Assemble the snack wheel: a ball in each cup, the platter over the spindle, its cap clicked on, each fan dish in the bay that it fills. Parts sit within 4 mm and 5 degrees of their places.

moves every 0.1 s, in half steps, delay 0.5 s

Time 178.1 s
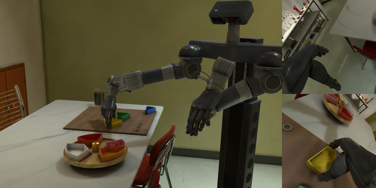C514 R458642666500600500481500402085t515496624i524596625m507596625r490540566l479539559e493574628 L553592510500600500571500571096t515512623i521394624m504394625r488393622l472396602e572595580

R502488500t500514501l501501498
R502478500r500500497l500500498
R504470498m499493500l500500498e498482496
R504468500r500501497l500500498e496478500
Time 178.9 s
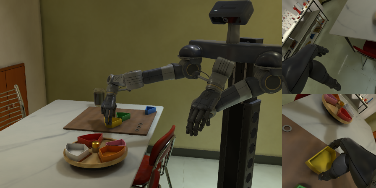C514 R458639666500600500481500402084t515498625i524597626m507597625r490540560l479540554e492571628 L553592510500600499571500571096t515512623i521394624m504394625r488393622l472396602e572595579

Rr500501499l500501499
R504498500
hold
R504496498r500501499
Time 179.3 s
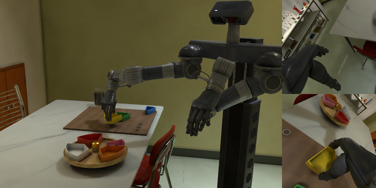C514 R458634666500600500481500402084t515498625i524597626m506597625r490541558l478540552e492566628 L553592510500600500571500571096t515512623i521394624m504394625r488393622l472396602e572595580

R504488490500502500500
R504476476500504500500e504468480
R505458452500506500500e511444462
R507446430500508500500e523446440
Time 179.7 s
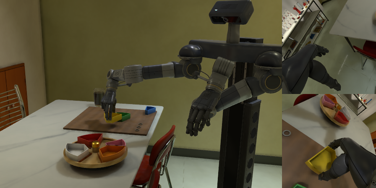C514 R458633666500600500481500402084t515498625i524597626m506597625r490542557l478542551e492566628 L553592510500600500571500571096t515512623i521394624m504394625r488393622l472396602e572595580

R510454410500512500500e537462419
R510470398500514500500e548470411
R510486394500514500500e555478415
R510494394498514500500e557482425
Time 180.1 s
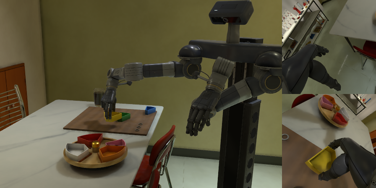C514 R458628660500600500478500402084t515498625i524597626m506597625r490542556l478542551e493559622 L553592511500600499571500571096t515512623i521394624m504394625r488393622l472396602e572596579

R510496396498514500500e563482429
R510498396500514500500e569492431
R510498394500514500500e575504433
R510496392500514500500e577502441
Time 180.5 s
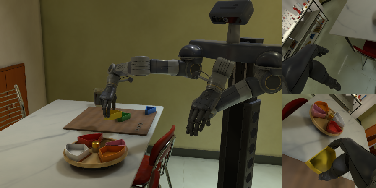C514 R460621638500600500468500405084t515498625i524597626m506597625r490542556l478542551e503552604 L554593510500600500571500571096t515512623i521394624m504394625r488393622l472396602e572595580

R510498394500514500500e575496451
R508498396500514502500e571494461
R508500408500512502500e567496467
R509502422500510502500e554500477
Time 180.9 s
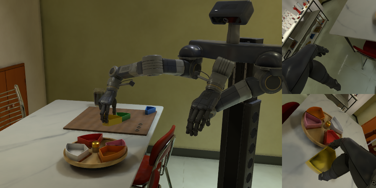C514 R461621614500600500458500409084t515498625i524597626m506597625r490542556l478542551e518550588 L553592510500600499571500571096t515512623i521394624m504394625r488393622l472396602e572595580

R505508446498506500500
R503510470498504500500
R502508488
hold
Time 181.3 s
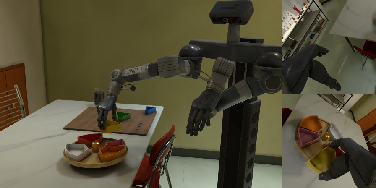C514 R462621592500600500449500414084t515498625i524597626m506597625r490542556l478542551e534548578 L554592510500600500571500571096t515512623i521394624m504394625r488393622l472396602e572595580

hold
hold
hold
hold
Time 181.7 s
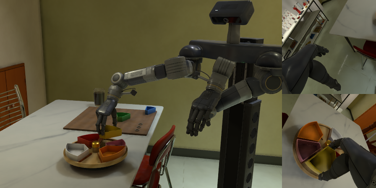C514 R463624583500600500446500416084t515498625i524597626m506597625r490542556l478542551e539549576 L554592510500600500571500571096t515512623i521394624m504394625r488393622l472396602e572595580

R502498502
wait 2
R502504502502500500500
R500510502
R500520500502500502500
R502530500
R504534500
R502532502e490516502
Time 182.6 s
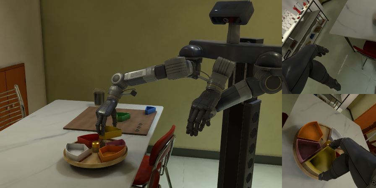C514 R463624583500600500446500416084t515498625i524597626m506597625r490542556l478542551e539550576 L554592510500600500571500571096t515512623i521394624m504394625r488393622l472396602e572595580

R502524502
R502514500
R502506500
hold
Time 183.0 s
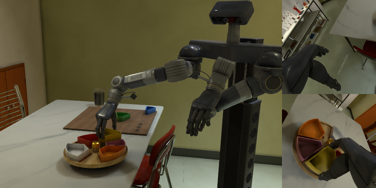C514 R463630583500600501446501416084t515498625i524597626m506597625r490542556l478542551e539554576 L554592510500600500571500571096t515512623i521394624m504394625r488393622l472396602e572595580

hold
Rt501511501i499494501m500494500
Rt500504500i500498500m500498500
Rt500499500i500501500m500501500
